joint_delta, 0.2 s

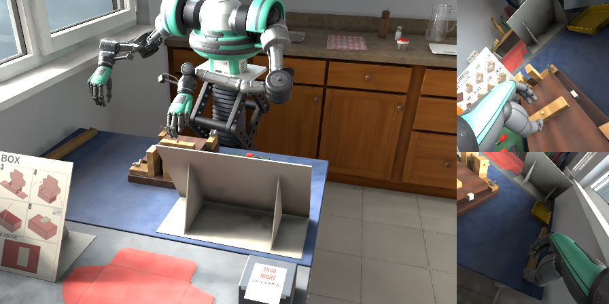R joints -18 49 18 128 50 -69 7, 398 -331 906, 0 0 -100, 98 20 0, 28, tips 15 25 125, 24 68 125, 6 68 125, -10 41 66, -21 39 60. L joints 51 33 -74 118 13 -98 85, 439 59 880, 6 4 -100, -97 -24 -7, 41, tips 15 -19 124, 23 -75 125, 7 -75 125, -10 -40 66, -21 -39 60. Torso joints 292. Base. Camera 1572 940 1542, -76 -45 -46, -51 86 0

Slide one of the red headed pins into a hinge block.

Rt500500500i500500500m500500500r500500500l500500500 L502500503502503496498501t500500500i500499500m500500500r500501500l500500500
